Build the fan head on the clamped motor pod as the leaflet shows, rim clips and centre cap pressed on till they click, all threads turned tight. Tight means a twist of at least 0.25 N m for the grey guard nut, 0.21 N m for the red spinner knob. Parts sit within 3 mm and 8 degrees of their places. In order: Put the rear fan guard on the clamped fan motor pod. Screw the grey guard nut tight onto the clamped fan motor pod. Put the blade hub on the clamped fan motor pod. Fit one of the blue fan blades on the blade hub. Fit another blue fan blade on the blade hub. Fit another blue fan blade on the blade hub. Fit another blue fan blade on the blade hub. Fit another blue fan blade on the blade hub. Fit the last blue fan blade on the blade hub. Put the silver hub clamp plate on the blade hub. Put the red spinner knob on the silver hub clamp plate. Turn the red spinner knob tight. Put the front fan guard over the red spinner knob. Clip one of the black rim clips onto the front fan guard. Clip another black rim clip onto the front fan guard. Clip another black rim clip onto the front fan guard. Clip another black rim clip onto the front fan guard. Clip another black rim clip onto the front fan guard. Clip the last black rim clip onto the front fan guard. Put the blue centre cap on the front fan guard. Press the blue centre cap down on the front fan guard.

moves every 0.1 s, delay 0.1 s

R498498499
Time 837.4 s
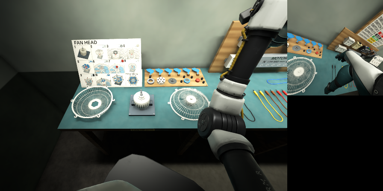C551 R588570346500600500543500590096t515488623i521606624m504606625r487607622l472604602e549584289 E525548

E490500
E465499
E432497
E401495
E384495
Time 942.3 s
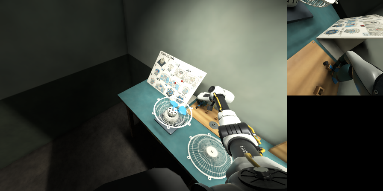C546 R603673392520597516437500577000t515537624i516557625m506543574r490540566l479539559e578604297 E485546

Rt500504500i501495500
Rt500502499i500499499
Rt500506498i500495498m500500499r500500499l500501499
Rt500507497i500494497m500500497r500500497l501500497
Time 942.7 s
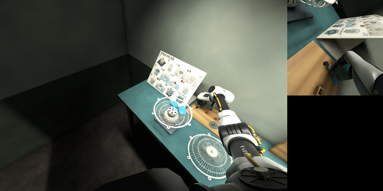C546 R603673392520597516437500577000t515539624i516555625m506543574r490540566l479539559e578604297 E485546

hold
Rm500500497r500500497l501500497
Rt501506498i501494498m500500497r500500497
Rm500500497l500500498
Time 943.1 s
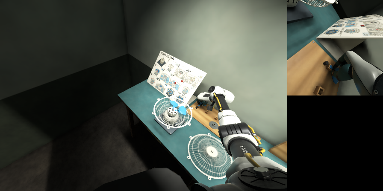C546 R603673392520597516437500577000t515540624i516555625m507544570r490540562l479539556e578604297 E485546

Rm500500497r500500497l500501498
Rl501499500
Rl501499500
hold
Rl501499501
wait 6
R499485498500501500500
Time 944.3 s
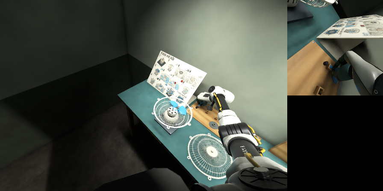C546 R603673392520597516437500577000t515540624i516555625m507544567r491540559l480538555e578604297 E485546

R497473497500502500500
R494463493500506500500
R488461488499511502500
R480459486497516502500
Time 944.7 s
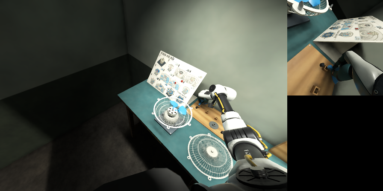C546 R601662391521597515441500581000t515540624i516555625m507544567r491540559l480538555e585606287 E485546

R473460485494519501500
R464461483492523500500
R458462480491527499500
R452467476492530497500
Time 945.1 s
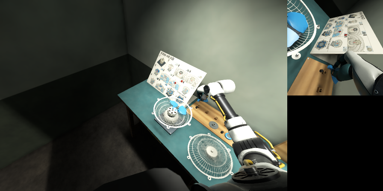C546 R590647384522597501466507594000t515540624i516555625m507544567r491540559l480538555e585610283 E485546

R449472472494533495500
R447481467497534495500
R447488464499535496500
R448497462501536496500
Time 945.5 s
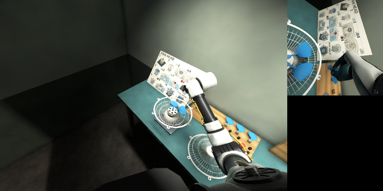C546 R570637372524596485512512598000t515540624i516555625m507544567r491540559l480538555e562623284 E485546

R449503463503537496500
R454507465504537494500
R461509470505535493500
R474510480504526495500
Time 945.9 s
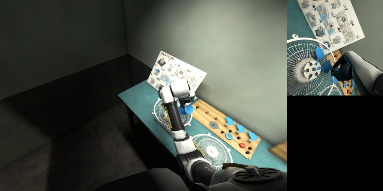C546 R552638358520596480560505580000t515540624i516555625m507544567r491540559l480538555e531630278 E485546

R487511490502515497500
R496508497500507498500
R498504499499503499500
hold
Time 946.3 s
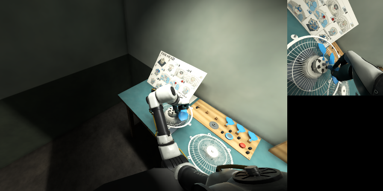C546 R547642354520596479575499566000t515540624i516555625m507544567r491540559l480538555e525630276 E485546

R498499499
hold
hold
hold
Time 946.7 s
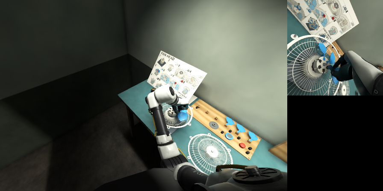C546 R547643354520596478575500566000t515540624i516555625m507544567r491540559l480538555e525630277 E485546

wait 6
R499499500
hold
hold
hold
R500499499
R500501499499499500500
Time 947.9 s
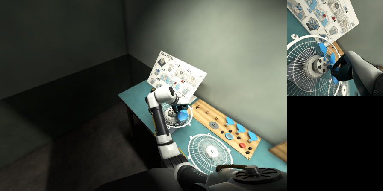C546 R547643354520596478575500566000t515540624i516555625m507544567r491540559l480538555e525630277 E485546

R501502500
R501502500499499500500
hold
R499500498
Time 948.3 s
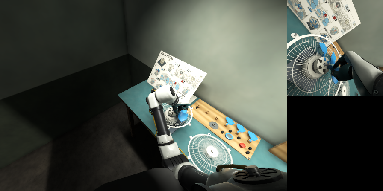C546 R547644354520595477574501567000t515540624i516555625m507544567r491540559l480538555e526630277 E485546

R498499497
R497499498
hold
R498499501
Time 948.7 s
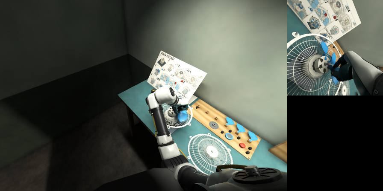C546 R547644354520595477574501567000t515540624i516555625m507544567r491540559l480538555e525630276 E485546

R499500501
R500500500
R501500499
R500499498
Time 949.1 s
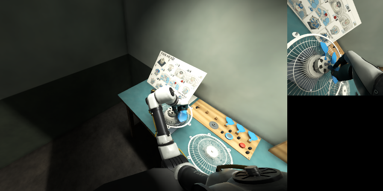C546 R547645354520595477574501567000t515540624i516555625m507544567r491540559l480538555e526630276 E485546

hold
R498500499
R499501500
R499502499
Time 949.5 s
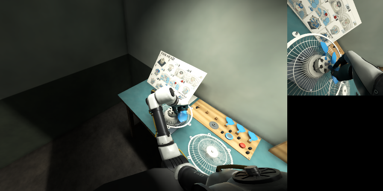C546 R547646354520595477574501567000t515540624i516555625m507544567r491540559l480538555e526631276 E485546

R499503499
R499504499
R499503499
R499502499
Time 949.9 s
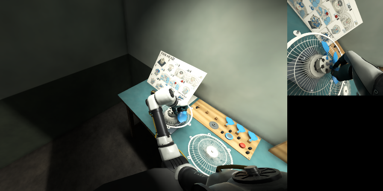C546 R547647354520595477574501567000t515540624i516555625m507544567r491540559l480538555e526631275 E485546

R499502499
R499502499
hold
hold
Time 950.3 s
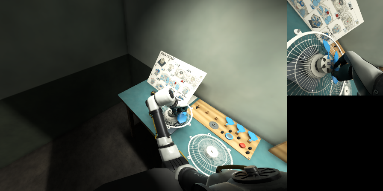C546 R547649354520595477575501567000t515540624i516555625m507544567r491540559l480538555e526631275 E485546

hold
Rt501503499i501497499
Rt499500500i500499500
Rt500498500i500502500
Rt500496500i499504500
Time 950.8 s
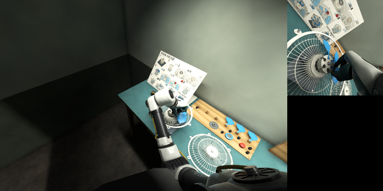C546 R547649354520595477574501567000t515538624i516556625m507544567r491540559l480538555e526631275 E485546

Rt500496500i499504500
Rt500496500m500500501r500500501l500500501
Rt500497500i500502500m500499503r500500502l499501502
Ri500502500m500500505l499501503
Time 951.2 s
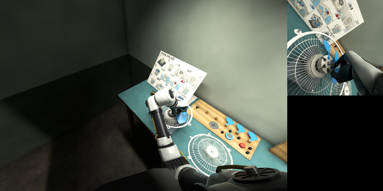C546 R547649354520595477574501567002t515534624i516559625m507543568r491540560l479538556e526631275 E485546

R499492499500501500500m500500505r500500502
R500482499501501500500t500499500m500500502r500500502
R511475499506504502500m500500502l500500502
R531477498513508506500r499500502
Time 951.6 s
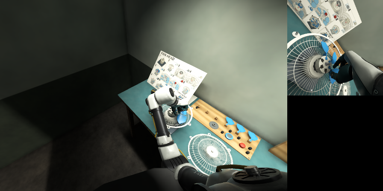C546 R548643354518596479576499565004t515533624i516561625m507543573r491540563l479539558e527631276 E485546

R548481498518512507500r499500502
R557484498519515504500
R559489499517519501500r500500502
R559496501514523498500
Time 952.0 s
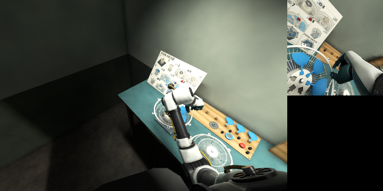C546 R569638355510599501588490547004t515533624i516561625m507543574r490540565l478539560e553631273 E485546

R557504502512527497500
R556511503510529497500
R556516502509529497500
R556519501508528498500
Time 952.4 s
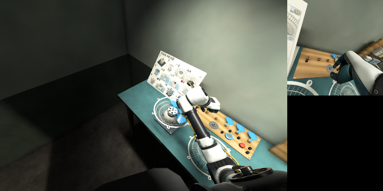C546 R593642356516598511598483508004t515533624i516561625m507543574r490540566l478539560e571625273 E485546

R556521498507528499500
R556521496507529501500
R554522493508530502500
R553522491509532504500
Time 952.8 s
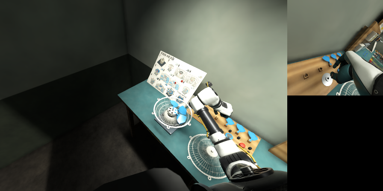C546 R616651355520597513593485467004t515533624i516561625m507543574r490540566l478539560e580618276 E485546

R547524491509534505500
R539526492509535505500
R526525495507529504500
R513520497505518502500
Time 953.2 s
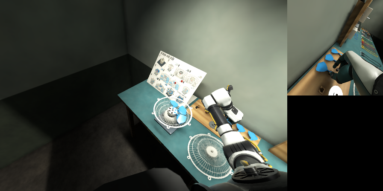C546 R633662352520597516569497427004t515533624i516561625m507543574r490540566l478539560e580612286 E485546

R503513499502508501500
R500506499501503500500
R500501499
hold
